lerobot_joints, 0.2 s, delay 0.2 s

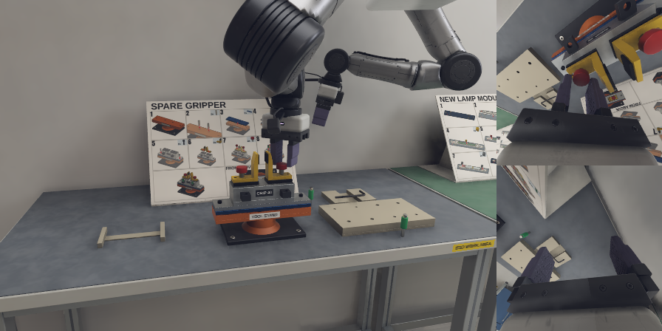R joints -40 0 0 140 -1 -87 0, 188 -233 209, 23 0 -97, 0 -100 0, 94. L joints 40 35 -97 119 37 -82 -17, 259 105 166, -1 0 -100, 95 -31 -1, 26. Torso joints 651. Base. Camera 179 923 392, 19 -94 -28, -98 -20 0
{"right_j1.pos": -39.9, "right_j2.pos": -0.4, "right_j3.pos": -0.1, "right_j4.pos": 139.8, "right_j5.pos": -0.5, "right_j6.pos": -86.9, "right_j7.pos": -0.2, "right_grip.pos": 100, "left_j1.pos": 40.3, "left_j2.pos": 35.0, "left_j3.pos": -96.8, "left_j4.pos": 119.3, "left_j5.pos": 36.8, "left_j6.pos": -82.0, "left_j7.pos": -17.2, "left_grip.pos": 28, "t1.pos": 651.5, "forward.pos": 0.0, "left.pos": 0.0, "turn_left.pos": 0.0}

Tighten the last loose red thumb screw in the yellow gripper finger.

{"right_j1.pos": -39.9, "right_j2.pos": -0.4, "right_j3.pos": -0.1, "right_j4.pos": 139.8, "right_j5.pos": -0.5, "right_j6.pos": -86.9, "right_j7.pos": -0.2, "right_grip.pos": 100, "left_j1.pos": 48.5, "left_j2.pos": 34.4, "left_j3.pos": -107.7, "left_j4.pos": 120.5, "left_j5.pos": 38.2, "left_j6.pos": -77.1, "left_j7.pos": -49.9, "left_grip.pos": 0, "t1.pos": 651.4, "forward.pos": 0.1, "left.pos": 0.0, "turn_left.pos": 0.0}
